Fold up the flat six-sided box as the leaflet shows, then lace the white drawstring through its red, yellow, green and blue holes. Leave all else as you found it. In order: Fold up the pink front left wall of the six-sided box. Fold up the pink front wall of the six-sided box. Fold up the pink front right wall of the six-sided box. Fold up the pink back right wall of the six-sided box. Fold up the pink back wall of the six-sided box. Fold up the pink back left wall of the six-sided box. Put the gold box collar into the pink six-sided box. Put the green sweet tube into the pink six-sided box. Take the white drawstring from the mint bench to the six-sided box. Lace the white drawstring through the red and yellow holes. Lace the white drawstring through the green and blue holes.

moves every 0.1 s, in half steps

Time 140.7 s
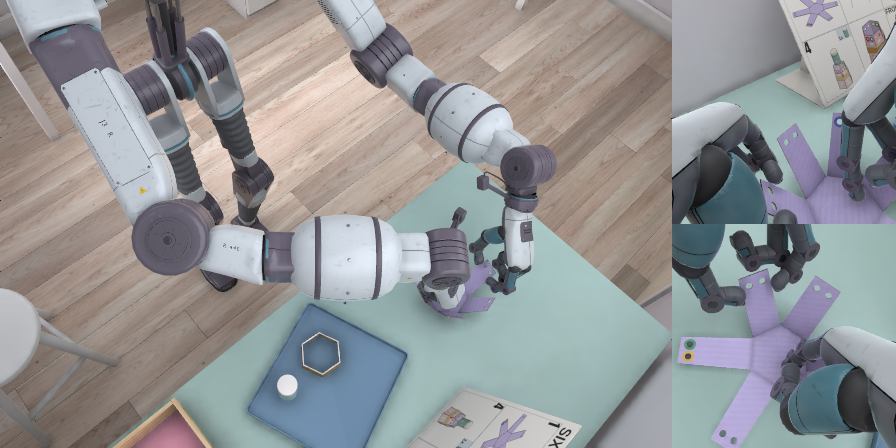C562 R558762358459581541571557458000t544596617i540637650m507550580e446696347 L595762361465593487464499593017t524469633i526417635m509446586e541729483

L507502482500536500500
L505500482500536496500
L505498482500536494500
L501498480500534492500
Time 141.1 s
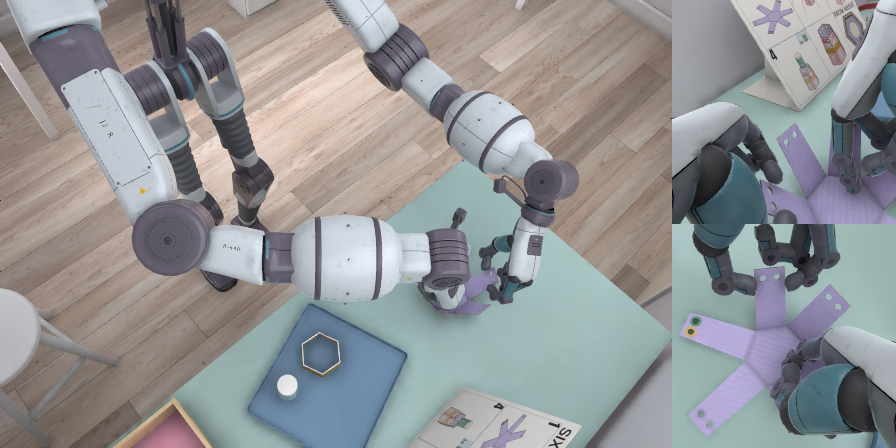C562 R558763358459581541571557459000t544596617i540637650m507550580e446696347 L596762357466594497491500600017t524469633i526417635m509446586e548721474

R500502500 L499500480500534492500
R502508500 L499502482502530492500
R502514502 L501500486502522494500i500502500
R502516502 L500500494500512498500i500501500
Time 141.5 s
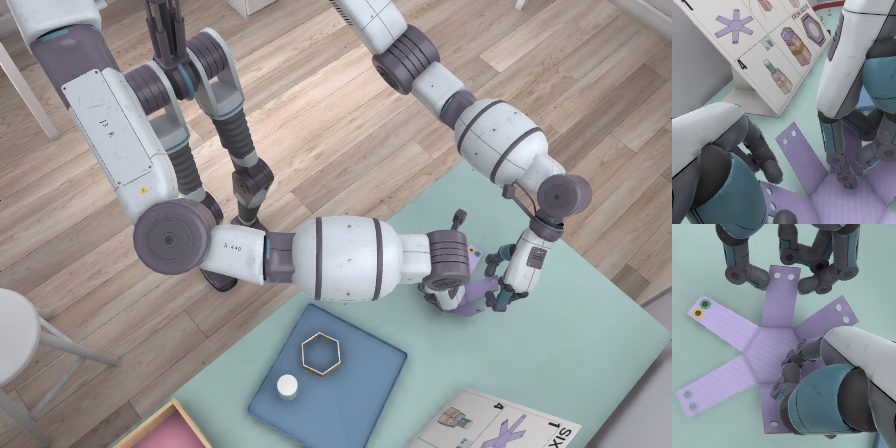C562 R558764358459581541571557459000t544596617i540636650m507550580e447697347 L596762354471596504512500599017t524469633i526417635m509446586e551714465

R500512502 Lt500501500i500499500
R498512502 Lt500504500i499494500m500500503
Lt500508501i499491500m500500505
Ri500502499 Lt498509505i498490503m500500505
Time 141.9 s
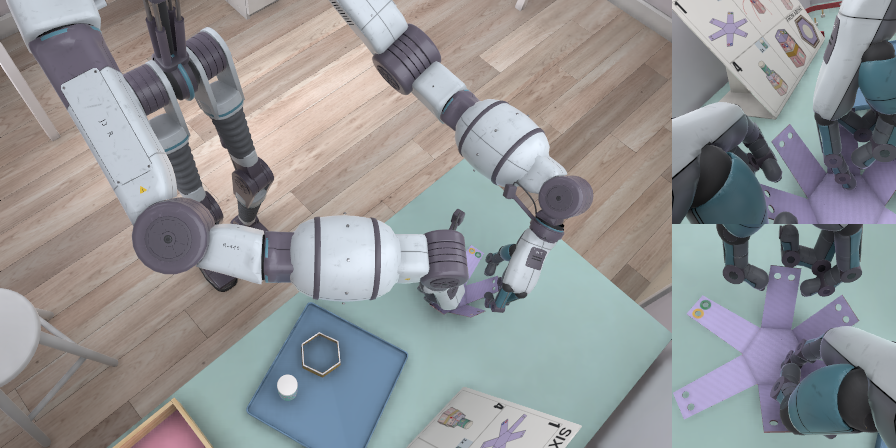C562 R559764358460582540572555458000t544596617i540634650m507550580e446697348 L596762354471596504514500599023t524473633i525413635m509446589e551714465

L504496498t500501500i500499500m500500504
Ri500503499 L510468497t500501499i500499499
L518444501500498498500t501500499i500499500m500500502
Ri500504498 L527446518500490492500i500497500
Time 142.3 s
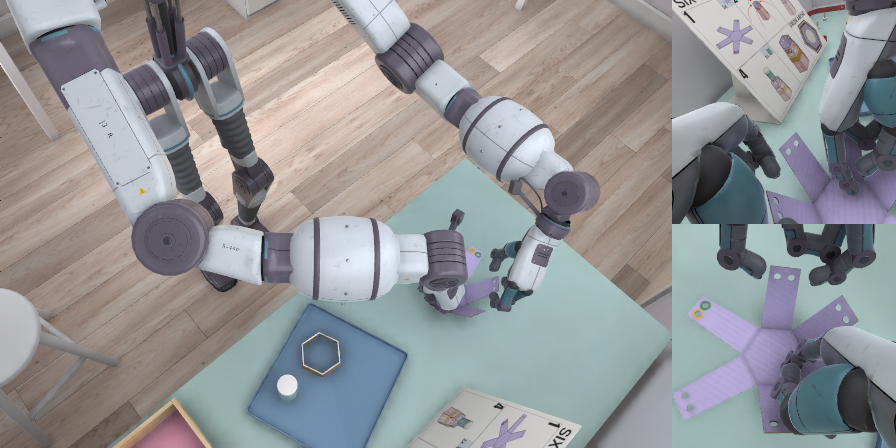C562 R559764357461583540572555458000t544596617i540634650m507550580e446697347 L598755354472596504513500599029t524476634i524409636m509446593e553712465

Ri500505498 L531472542501480486500t500501500
L533490556501472482500
L536496560501470480500
Ri500505498 L530506558501470480500t500499499i500501499
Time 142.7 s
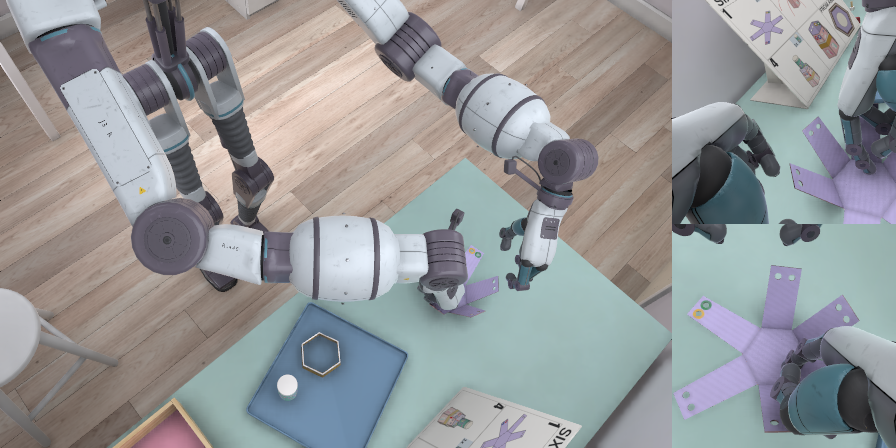C562 R559764358461583540572555458000t544596617i539635650m507550580e446697347 L605752364484599500495499600030t524477634i525407636m509446593e553718480

Ri501505498 L523514553501470480500
L513530543501470480500
L502540534501470480500
Ri501506498 L492552527501470480500e451546545
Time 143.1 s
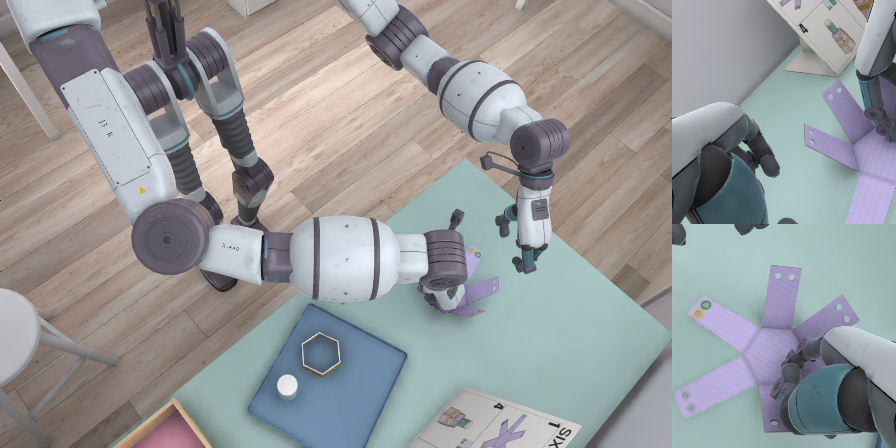C562 R559764358460582540572555458000t544596617i540635650m507550580e446697347 L609757374498600499472501596029t524476633i525408635m509446593e548726495

L487558525501472480500e444548537
L485558521501474480500
Ri501506498 L487554517501476482500
L492548508501484488500
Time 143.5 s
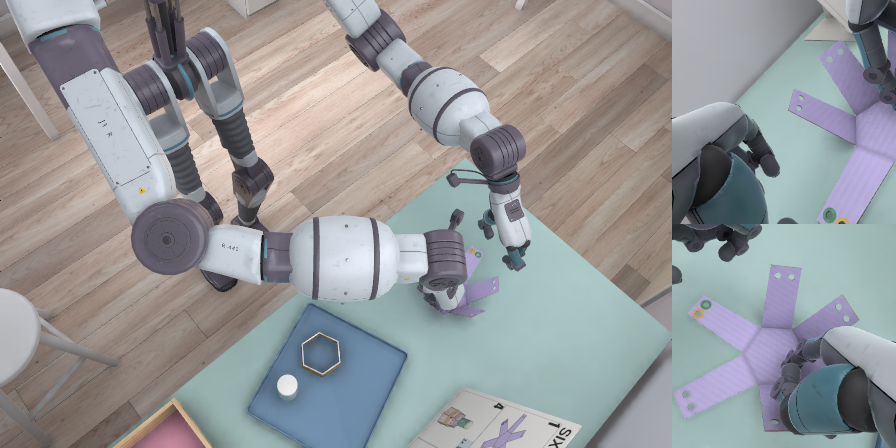C562 R559764358460582540572555458000t544596617i540635650m507550580e446697347 L607768379512599500454506589029t524476633i525408635m509446593e537735501

Ri501506498 L498544504
L500528500502498498500
Ri500507497
hold
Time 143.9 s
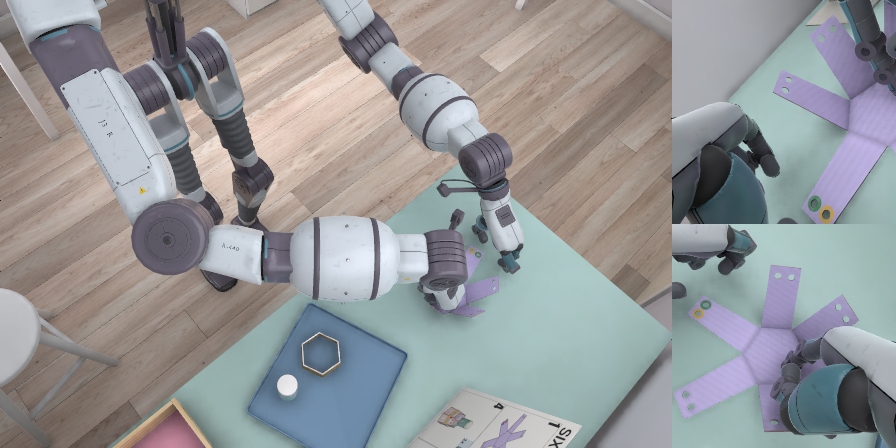C562 R559764358460582540572555458000t544596617i540635650m507550580e446697347 L606774380515599501451507587029t524476633i525408635m509446593e534737502

hold
hold
Ri501507497
hold
hold
Ri501508496 L502500498
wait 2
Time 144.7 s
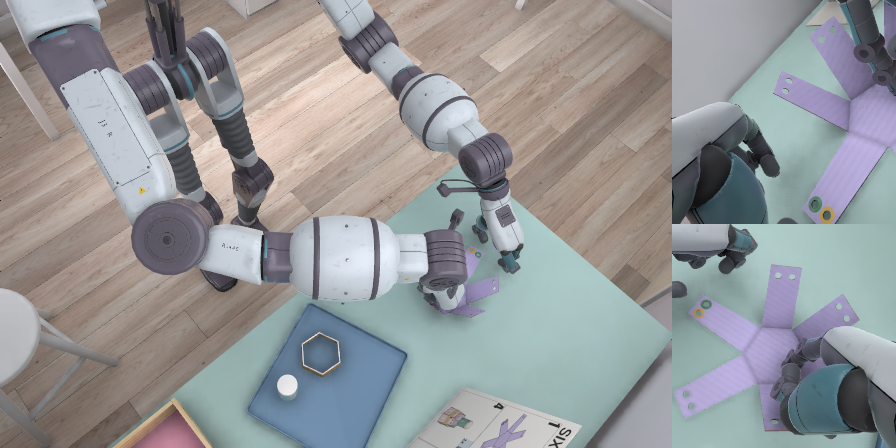C562 R559764358460582540572555458000t544596617i540636649m507550580e446697347 L606773380515599501451506587029t524476633i525408635m509446593e534737502

hold
Ri501507497
hold
R500512502i501506498
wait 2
Ri501507497
Ri501508497
hold
R498510500
L502508498498498500500
R500512500 L500520496498494500500
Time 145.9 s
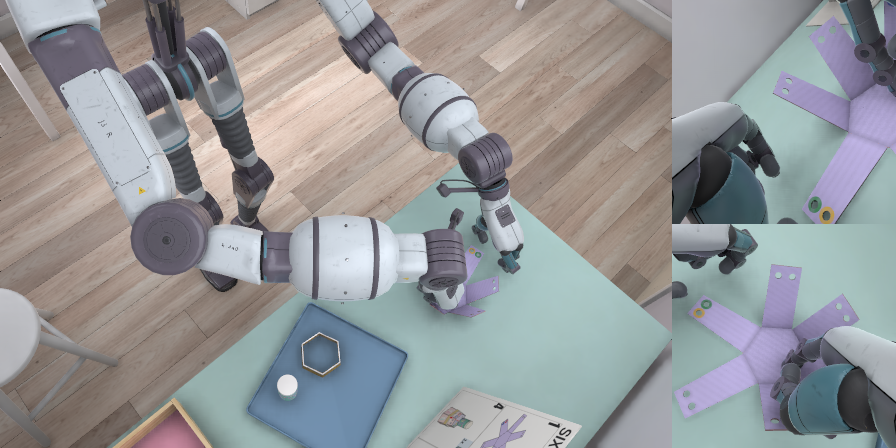C562 R559764358460582540572555458000t544596617i540636650m507550580e446697347 L606774379515599500451507587029t524476633i525408635m509446593e533737502

L498526498500494500500
Ri502508497 L498520498500496500500
L500512498
hold
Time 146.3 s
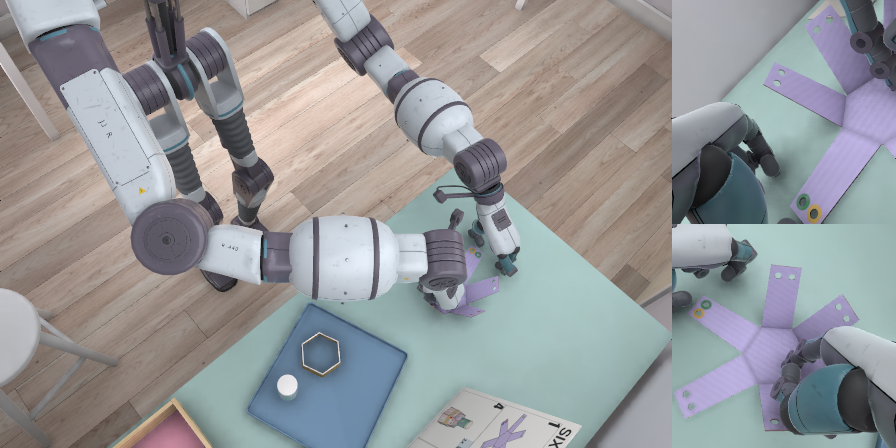C562 R559764358461583540572555458000t544596617i540635650m507550580e446697347 L606777379514599500448507585029t524476633i525408635m509446593e531738501

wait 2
Ri501509496 L502506498
L502510498
L502502500
hold
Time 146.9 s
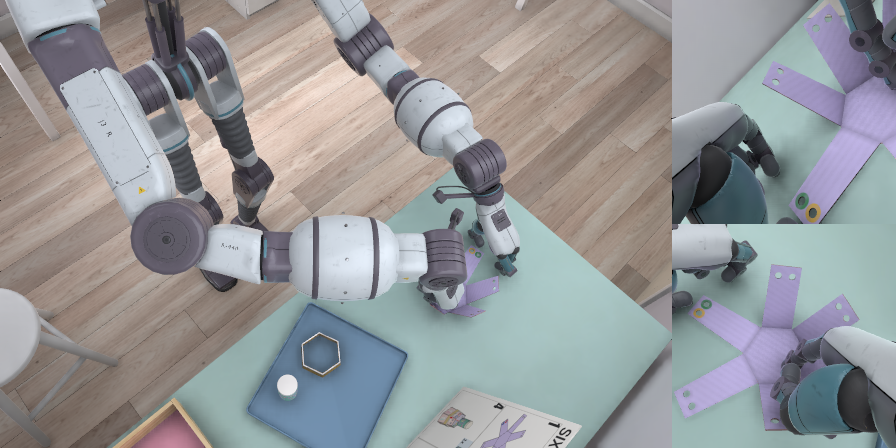C562 R559764358461583540572555458000t544596617i540636650m507550580e446697347 L606778379514599501448507585029t524476633i525408635m509446593e531738501

Ri502509496
hold
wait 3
Ri502510495 L500502496
L498504492
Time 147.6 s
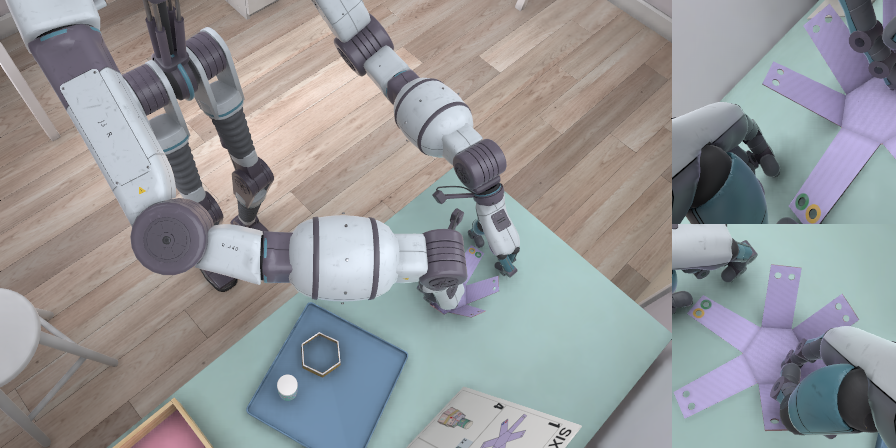C562 R559764358461583540572555458000t544596617i540636650m507550580e446697347 L605778379514599500448507585029t524476633i525408635m509446593e531738501

L495504488
L495504488
L495504490
Ri501509496 L495504490
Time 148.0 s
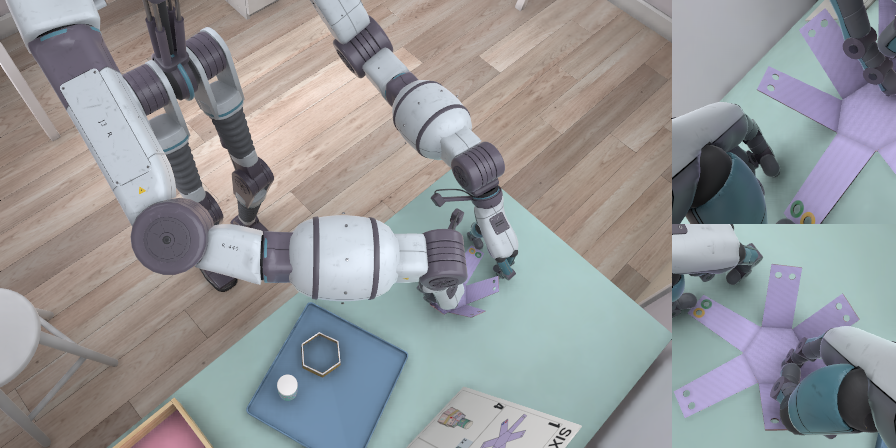C562 R559764358460582540572555458000t544596617i540636649m507550580e446697347 L604778377514599501448507585029t522476633i525408635m509446593e531739499

L502502500
L504502502t503500500
Ri502509497 Lt503501500
hold
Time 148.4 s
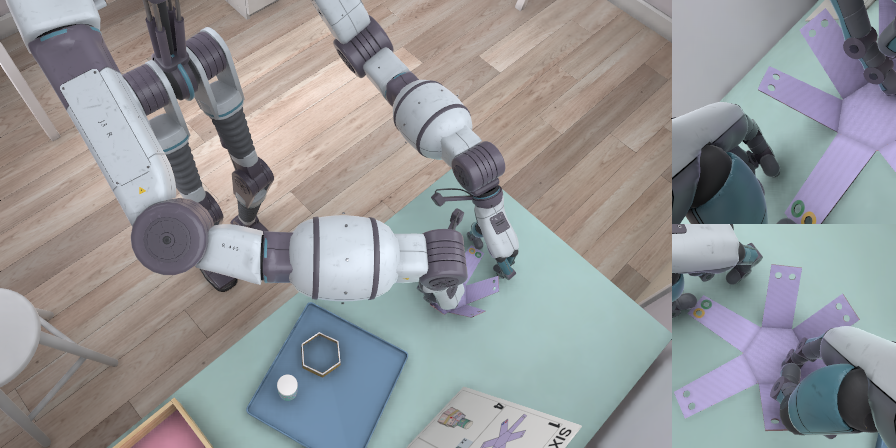C562 R559764358460583540572555458000t544596617i540636650m507550580e446697347 L605778378514599500448507585029t523476633i525408635m509446593e531739500

hold
hold
Ri502510495 L498504496t503500500
L498504492t503500501
L496502492
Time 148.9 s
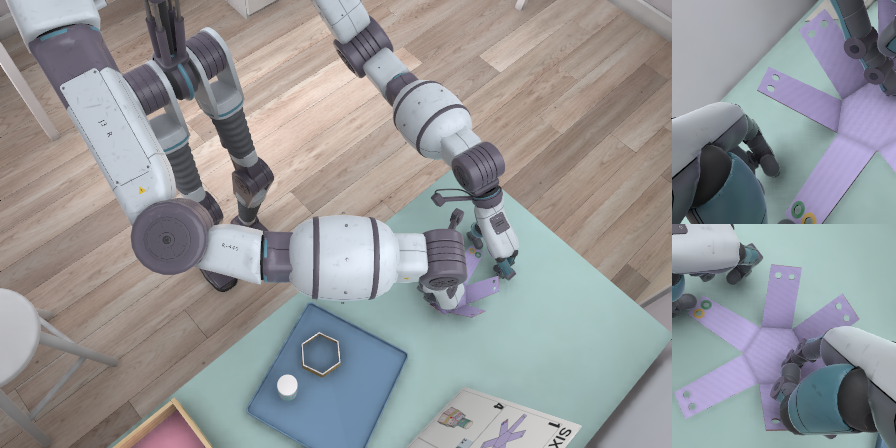C562 R559764358460583540572555458000t544596617i540636650m507550580e446697347 L605778377514599501448507585030t523477633i525408635m509446593e531739499

L496502492
Ri502509496 L496502492t504499500
L498498492
Ri502508496 L498494492
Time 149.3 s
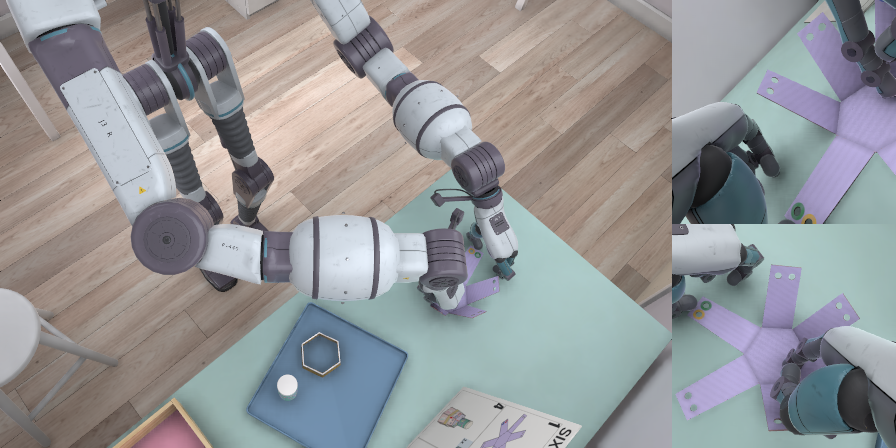C562 R559764358461583540572555458000t544596617i540637649m507550580e446697347 L604777377514599501449507585029t523477634i525408635m509446593e531739499

L498488492
Ri503507497 L495482490t505499499
R498510502 L493476488498498500500
Ri503506498 L491468487488498501500
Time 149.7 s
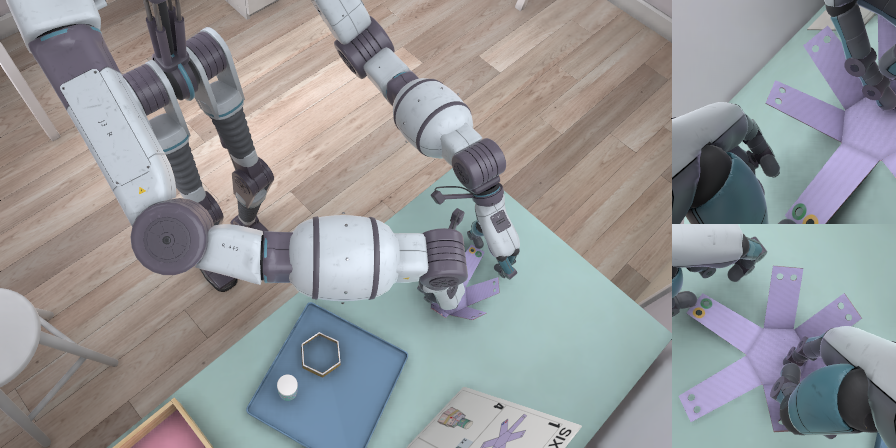C562 R559764358461583540572555457000t544596617i540641647m507550580e446697347 L603772376515599499448508585029t524477634i525408635m509446593e531738499

Ri502504499 L489462485478500501500t505499498
Ri502502499 L485458483470500504500
L483456479464498504500
L478458475462498504500
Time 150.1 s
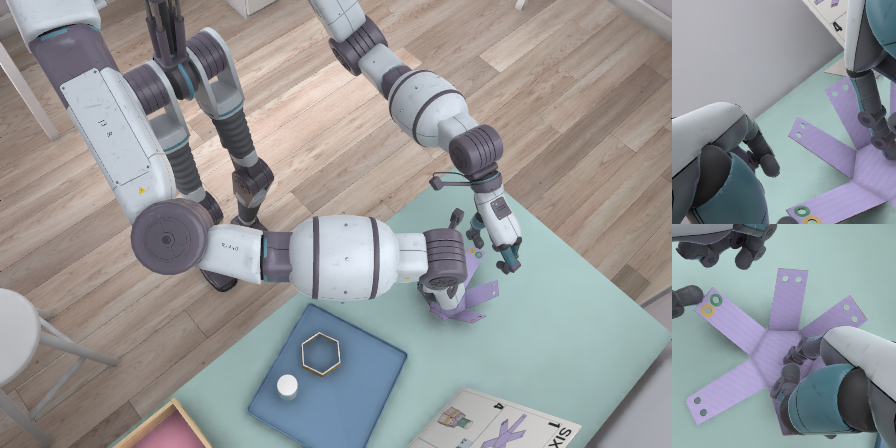C562 R559764358461583540572555457000t544596617i541643647m507550580e446697347 L600762372512597477448526581028t525475632i525408635m509446593e528740503

Ri501498501 L476462469462498504500
L474470464466498508500
Ri501496502 L472476462471498510500t500501500
R498510502i500496502 L472480460475498512500t498501501
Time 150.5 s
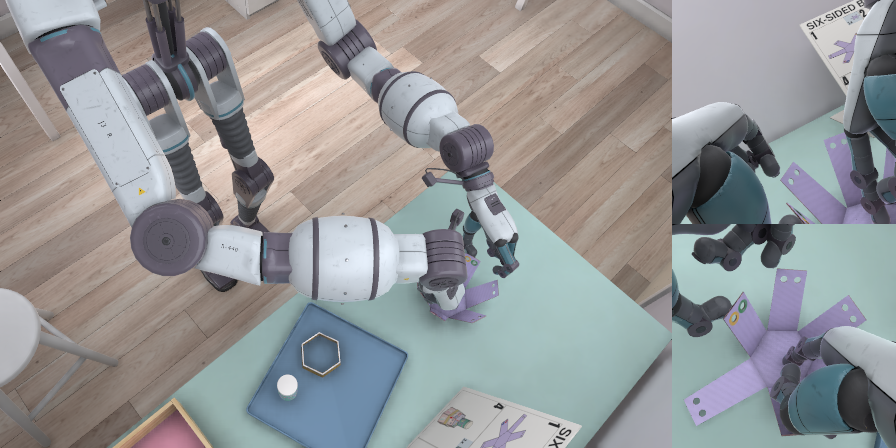C562 R559764357461583540572555457000t544596617i542642648m507550580e446697347 L594755363507589456445541573029t528476632i525408635m509446593e521744503

Ri500495502 L472488460479498513500t497501501
Ri499495502 L472498460481500513500t497500501
Ri499494502 L474506462483500513500
Ri499494502 L476512465485500511500
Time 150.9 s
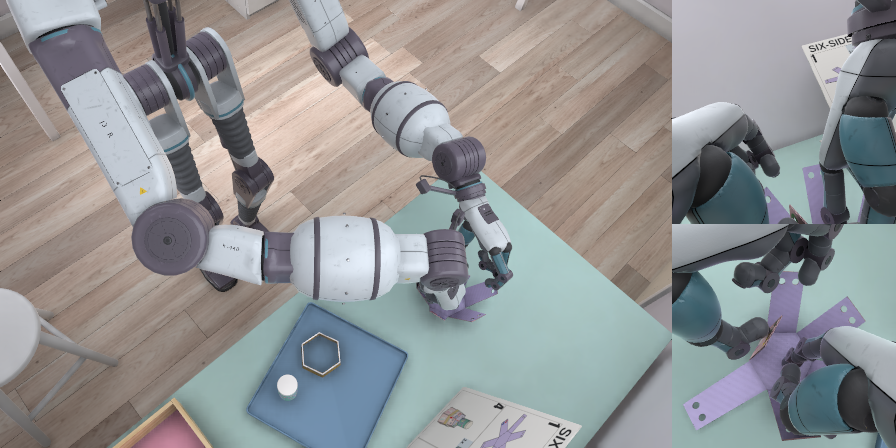C562 R559764357461583540572555458000t544596617i541638649m507550580e446697347 L588755354499583444441544567029t525476633i525408635m509446593e516746499

Ri499493502 L480518471487500509500
L482524475490500507500
R496510502 L485530479
Ri499497501 L487530483
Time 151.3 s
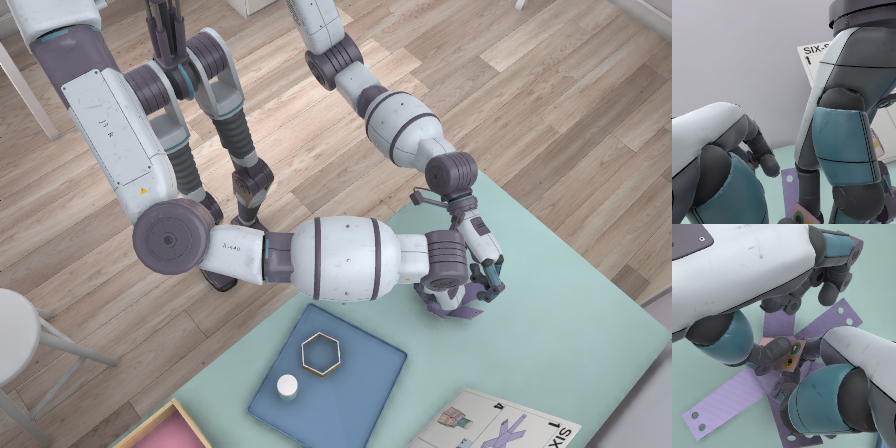C562 R559765357460582540572555458000t544596617i542633650m507550580e446697348 L584759349495580440439546565028t524476633i525408635m509446593e513747496

Ri498498501 L491528488
R496510506 L494524492
Ri497500501
Rt502500499 Lt501504503
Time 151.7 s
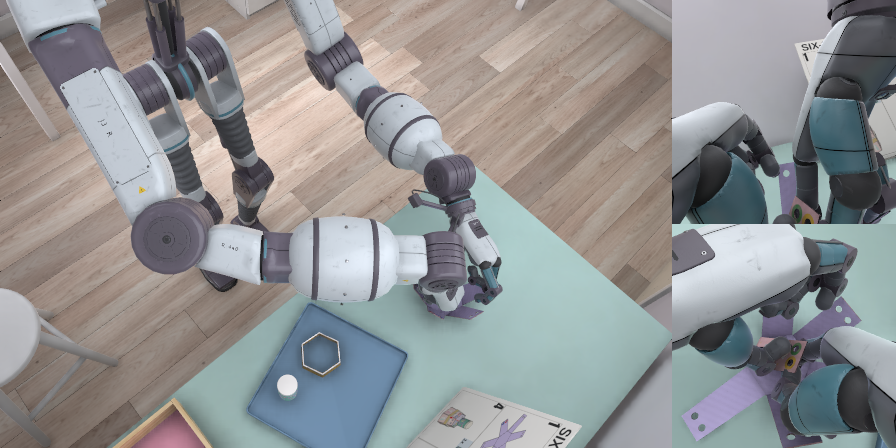C562 R559765357461582541572555457000t543596618i541632651m507550580e446697348 L584760349495580440440545565026t524473631i525408635m509446593e513747495

R498510506i497501500
Ri497502500 Lt501505503
Ri497503499 Lt501506504
Ri497504499
Rt503501498i496504499 Lt501507505
Ri496505498 Lt501508505
R500508504
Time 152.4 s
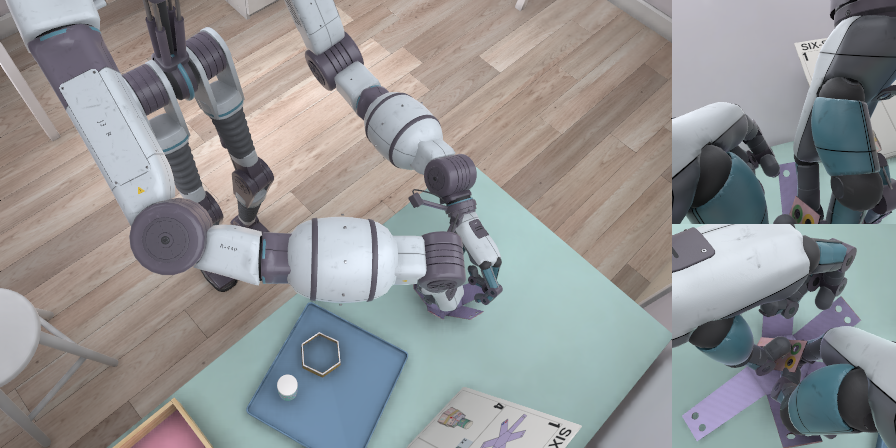C562 R559765357462582542572555457000t544596617i541633651m507550580e445698347 L584760349495580440440545566026t524473632i525408635m509446593e513747495

Ri496506498 Lt501509504
Ri496506498 Lt501509504
R500510504i496507498 Lt501510504
Rt503500498i495507497 Lt501510505
Ri495508497
L496516494500498500500t502510505
R500508504i495509497 L506500506506494504500t502511505e496502498
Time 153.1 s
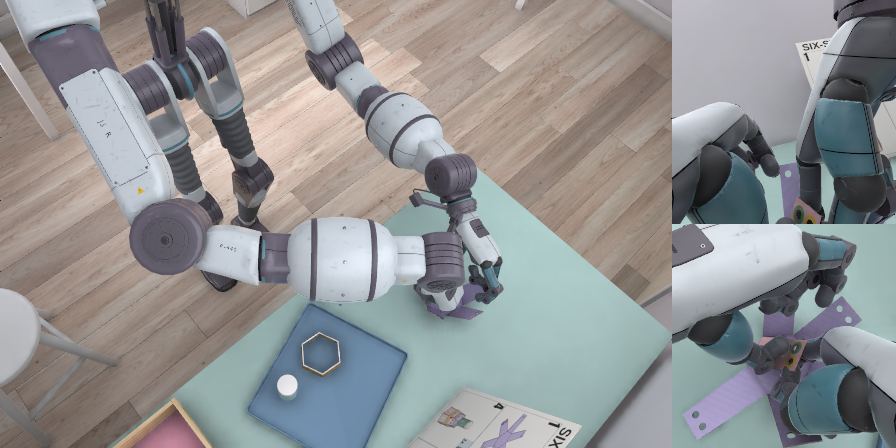C562 R559765357462582542572555458000t544596617i540634650m507550580e445698347 L584760350494580441439544566029t523476633i525408635m509446593e514747495

L517480519513490509500t502511505i500499501
R500510502i496509496 L526464533519488515500
Ri498509496 L531458544523486517500t500502503i499498503
Rt498500501i499509496 L527474550523486519500t499495499
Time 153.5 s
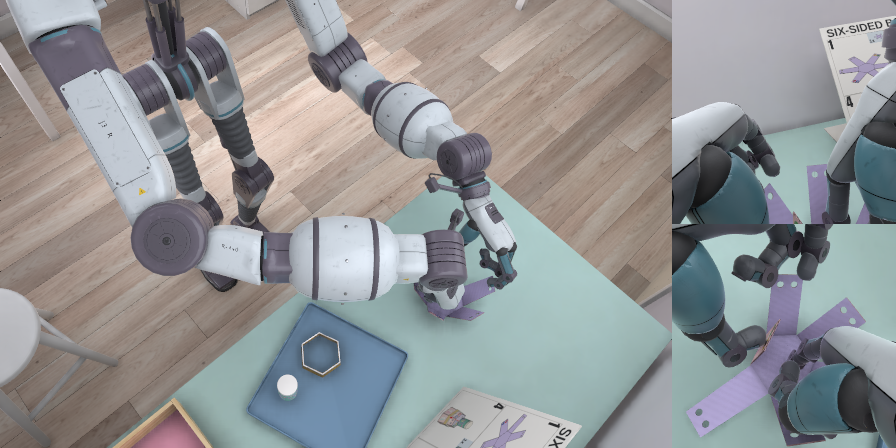C562 R559764358461582541572555459000t547596615i537638649m507550580e446698347 L589753358490587451429528565040t524486639i524406637m509446593e515746494

Rt498500502 L517498551525486519500t498493500i499499503
L513508549525486519500t499495500i500499503
Ri501505498 L511510547525486519500t499498502i499499503
R498514500 L510510541521490517500t499500502i499499502
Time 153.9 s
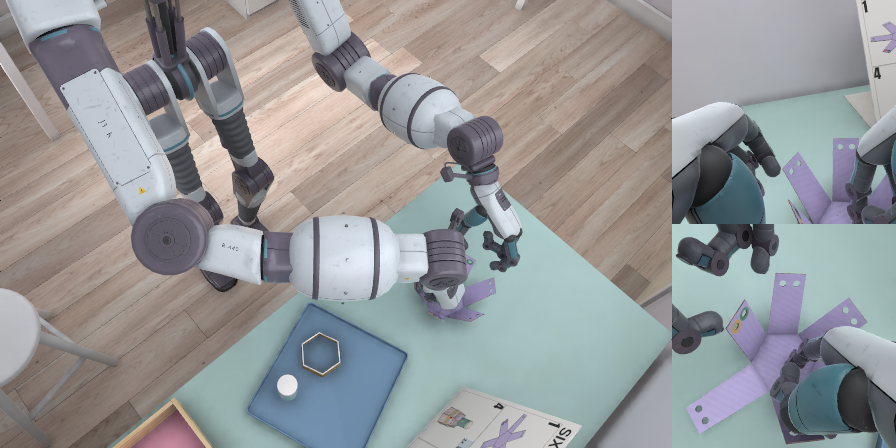C562 R559764358460583540572555458000t545596617i537638649m507550580e446698347 L591754369482592464421508560034t523480639i523404641m509446593e518745493

Ri502504499 L510508531517492513500
Ri502504499 L505506518510496507500
Ri503504499 L502504506
hold
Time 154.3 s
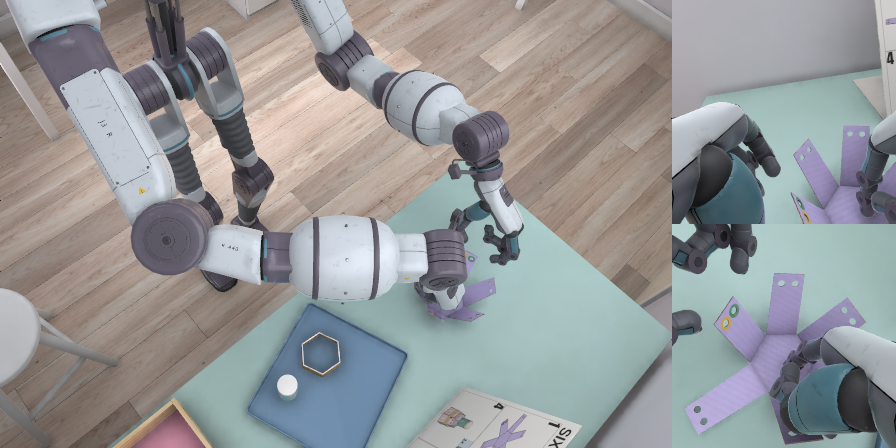C562 R559764358461583540572555458000t545596617i538637650m507550580e446697347 L591755372478593469419501558035t523480640i523404641m509446593e520744493

Ri503504498 L502504500
Ri503504498
Ri503504497
R498512504i504505497 L502504500
Ri504504498
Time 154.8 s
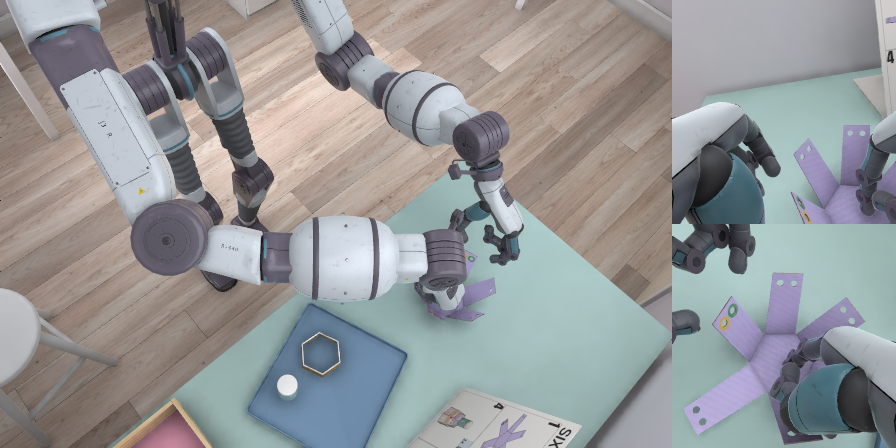C562 R559764357461583540572555457000t545596617i539637649m507550580e446698347 L591755372478593469419501559035t523480640i523404641m509446593e520744493

hold
hold
hold
Ri502502499 L490514495502492502500
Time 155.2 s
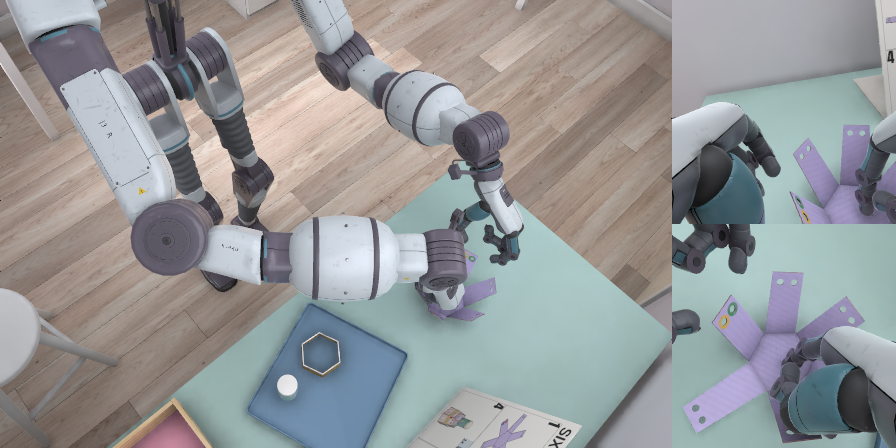C562 R559764357461583540572555457000t545596617i541638649m507550580e446697347 L591755372478593469419501559035t523480640i523404641m509446593e520744493

L479524489502484502500
L479536485e480508501
Ri501502499 L485538483500496500500e496502506
L495526490
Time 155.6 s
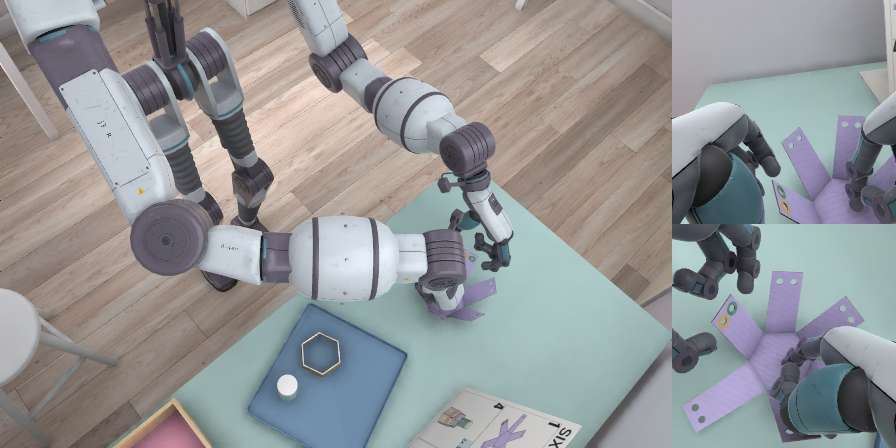C562 R559764357461583540572555457000t545596617i541638649m507550580e446697347 L588761369480593469415499553035t523480640i523404641m509446593e516745493

R500510504i500501500 L500512496
Ri501501500
Ri501501500 Lt501498496i501501497
Lt502495493i502505494
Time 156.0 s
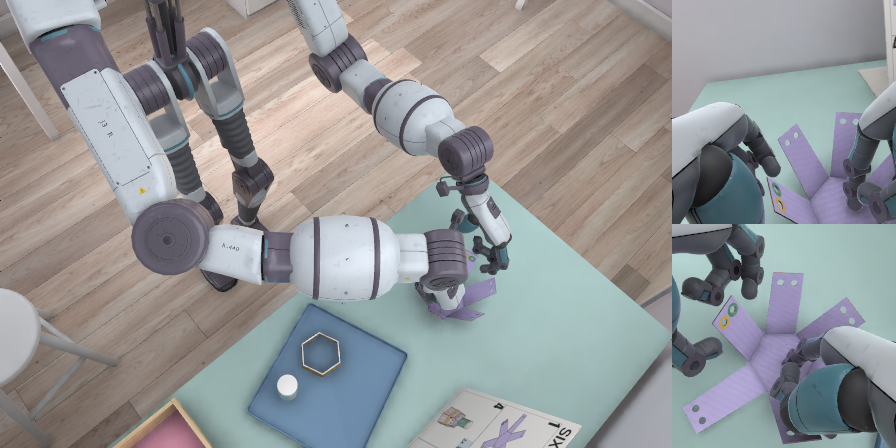C562 R559764357461583540572555457000t545596617i540637649m507550580e446697347 L588762369480593468415500552034t523479639i523404641m509446593e516745493

Ri501500500 Lt501492494i502508494
Lt500490497i501510497
Lt500501501i500501499m500500499
Ri501500500 Lt501501499i500499499m500500497
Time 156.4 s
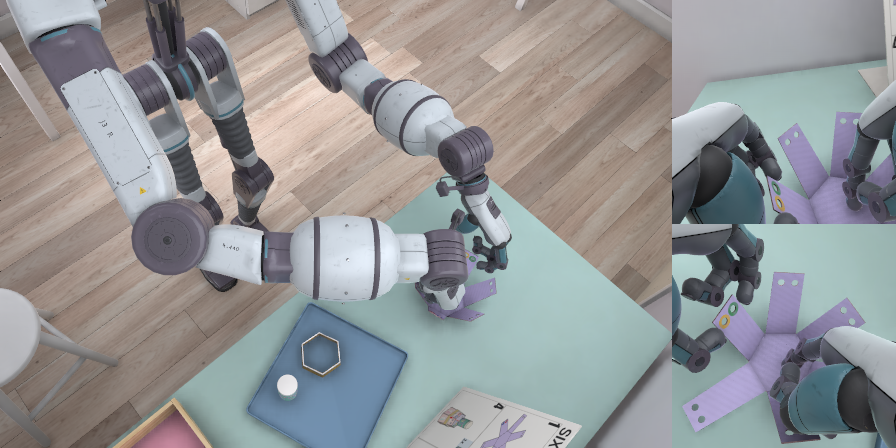C562 R559764357461583540572555458000t545596617i541637649m507550580e446697347 L588763369480593468415500552021t524471634i525414635m509446593e516745493

Lt501501499i500499500m500501496
Ri500499500 Lt500497499i500502500m500500496
Lt500499500i500501501m500500502
Lt499496500i500503500
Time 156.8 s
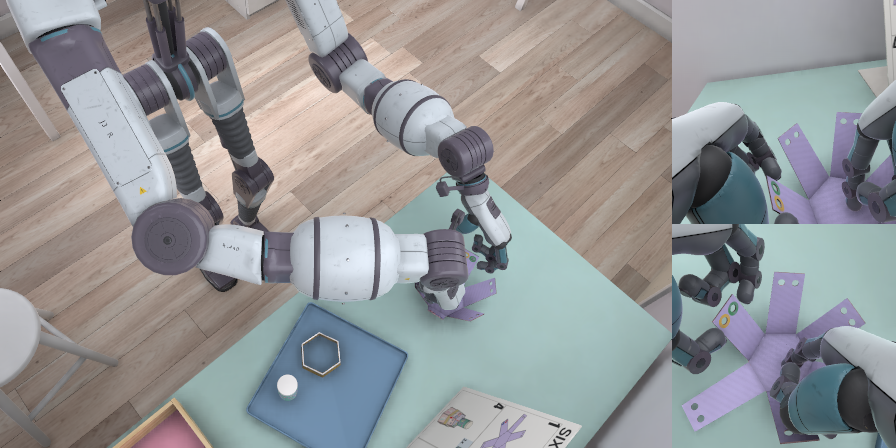C562 R559764357461583540572555458000t545596617i541637649m507550580e446697348 L588763369480593468415499552022t524472633i525413635m509446589e516745493

Lt499500500i500501500
Ri500499501 Lt500499499i500502499m500499499
Lm500500497
Ri499499501 Lt500498500i500502500m500500496
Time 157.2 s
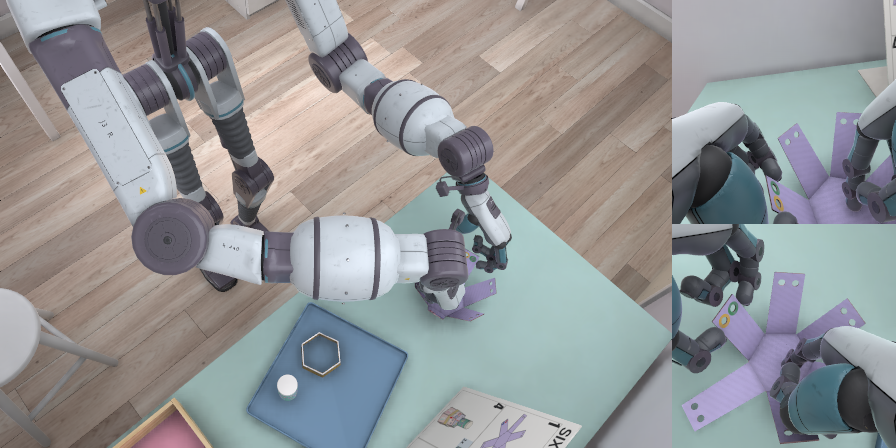C562 R559764357461583540572555458000t545596617i541637650m507550580e446697348 L587763369480593468415500552020t524471633i525415634m509446590e516745493

Lt500498500i500501500m500500496
R496512502i499499501 Li500501500m500500497
Lt500498500i500501500m500500498
Ri500499500 Li500502500
Ri500501499 Lm500500499
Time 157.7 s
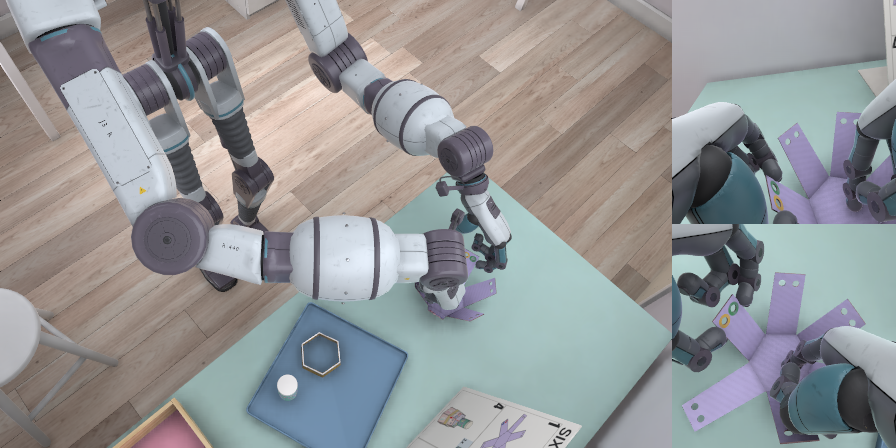C562 R559764358461583540572555458000t545596617i540636650m507550580e446697348 L587763369480593468415500552019t524470633i525416635m509446586e516745493

Lt500498499
Ri500499500
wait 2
R496510502
R496508502i499498501
R496500502502498508500 L500500498
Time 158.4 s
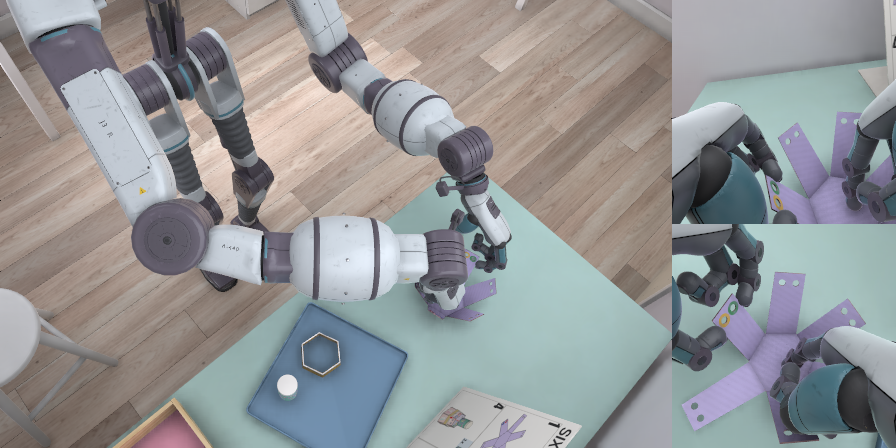C562 R559764358461583540572555458000t545596617i541637649m507550580e446697347 L587763369480593468415500552018t524469633i525416635m509446586e516746493

R496492502 L502500496500502500500
R498490502 L508500494500512500500
Ri500501500 L514500493500522500500
L519500491500530500500
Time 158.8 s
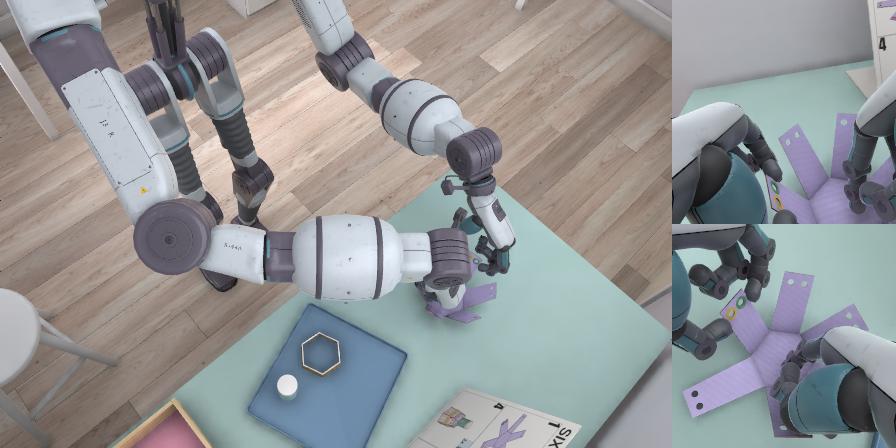C562 R558763358458581541571557459000t545596617i540636650m507550580e447696347 L589762367477593471421500562018t524469633i525416635m509446586e520744493

L521504489500536500500
L521502487498538500500
L519502485498538502500
R500502500 L517502485500538502500
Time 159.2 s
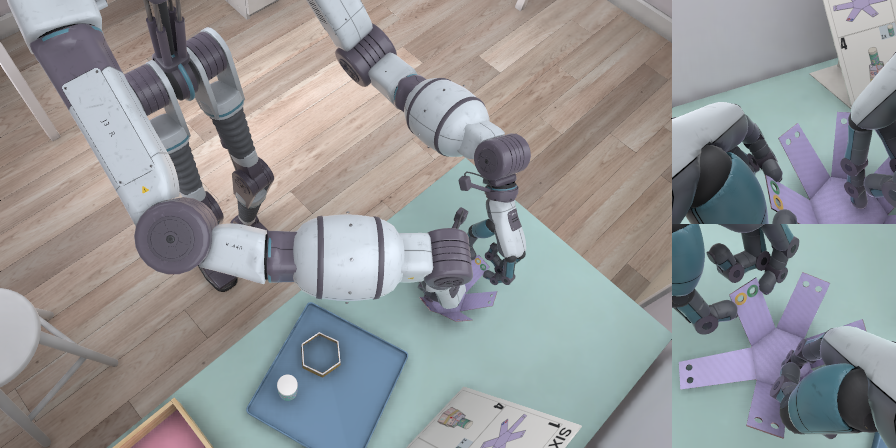C562 R558763358458581541571558459000t545596617i540636650m507550580e447696348 L593762364470593478441500581018t524469633i525416635m509446586e532737492

L517500483500538502500
L515500483500538500500
L513500481498538500500
L511500481500538500500
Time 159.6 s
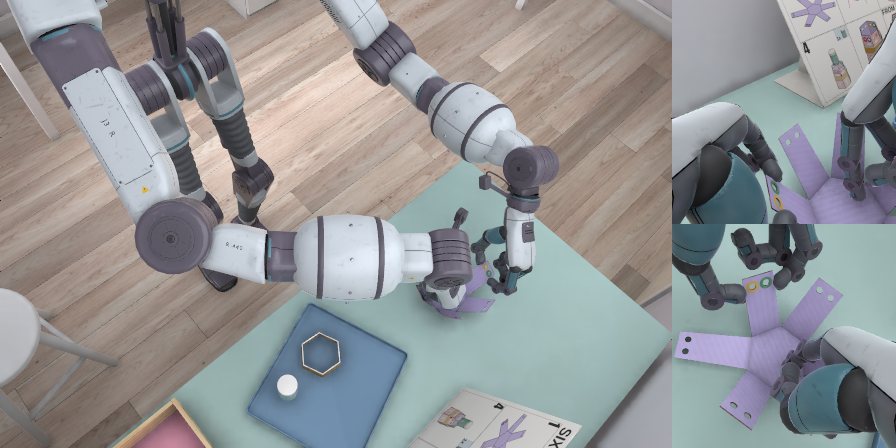C562 R559763358458581541571558459000t545596617i540636650m507550580e447696348 L596762361465593487466500594018t524469633i525416635m509446586e542729485

L509502479500538500500
L507500480500536498500
L503500480502536494500
L503500480502536492500
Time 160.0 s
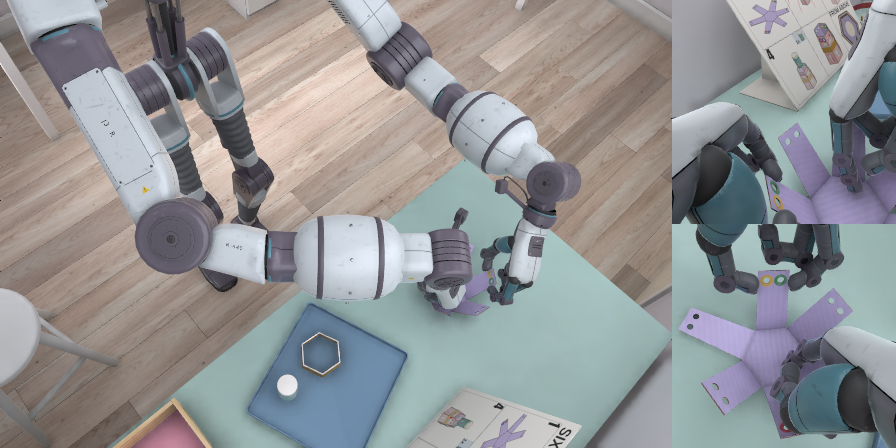C562 R559763358458581541571558459000t545596617i540636650m507550580e447696348 L597762357467594498493500600018t524469633i525416635m509446586e548721475

L503498480500536492500
R498506502 L501500484500530492500
R496512504 L499500486500522494500t500499500
R496514504 L498500492500512498500i500501500
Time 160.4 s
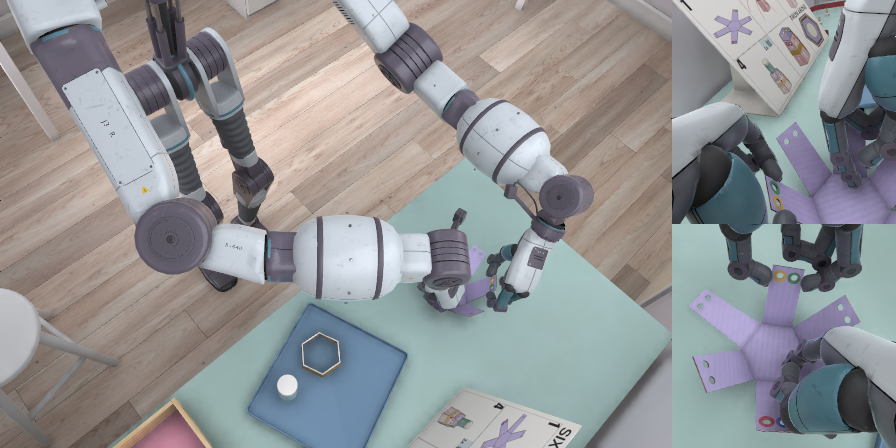C562 R558764358458581541571557459000t545596617i540636650m507550580e447697348 L597762354471596504514500599018t524469633i525416635m509446586e552713466

R498512500 Lt500501500i500499500
R498512500i501501499
L502502500t500501500i500499500
Lt500502500i500499500
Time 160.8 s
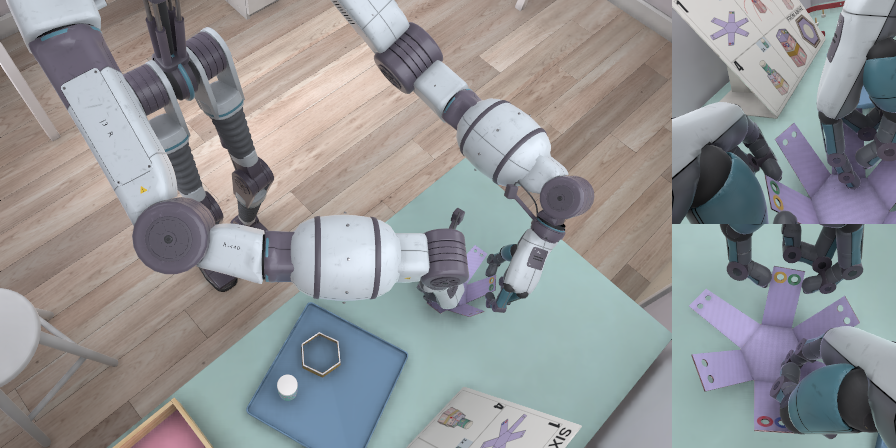C562 R558764358459582540572556458000t545596617i540635650m507550580e446697348 L597762354471596504514500599020t524470633i525414635m509446586e552713465

Ri500502499 L504496498i500499500
L510468497t500505500i499495500
Ri500503499 L518444501500500498500t500501500i500498500m500500503
L525448521502490492500t500504500i499496500m500500505
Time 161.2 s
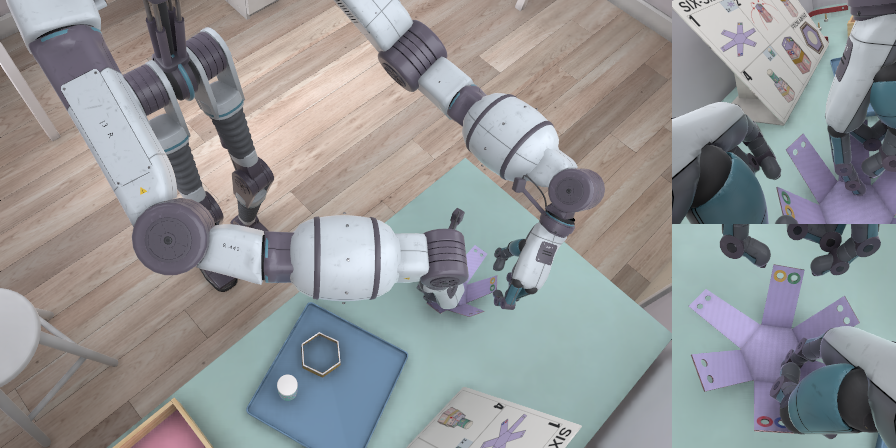C562 R558764358459582540572556458000t545596617i540635650m507550580e446698348 L599754354473596504513500599025t524473633i525411636m509446587e554711465

L529470542501480486500t500501500i500499500m500500506
Ri500504499 L532488558501472482500t500503501i499497500
L534494560501470480500t500501500i500499499
L530504558501470480500i500498500m500500501
